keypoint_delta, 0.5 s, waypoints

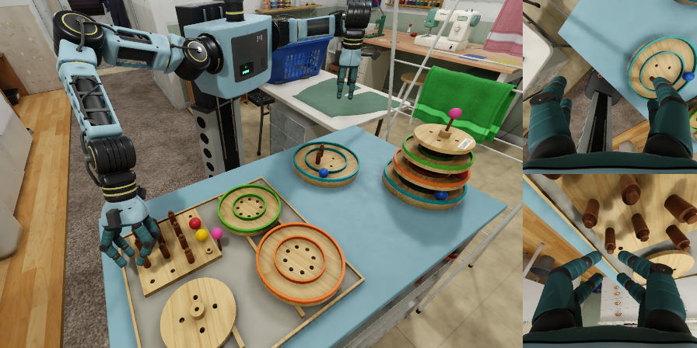R -287 466 304, 3 92 -40, 100 -1 6, 21, tips 18 -18 131, 19 19 131, -19 18 131, -19 -18 131. L 287 331 880, 0 100 0, -23 0 -97, 112, tips 19 66 131, 19 -66 131, -19 -66 131, -19 66 131. Base. Camera 555, -2 63 77, 100 3 0

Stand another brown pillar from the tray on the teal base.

R500510500496500499505500499t500500500i500500500m500500500r500501500 L500500500 B500500500
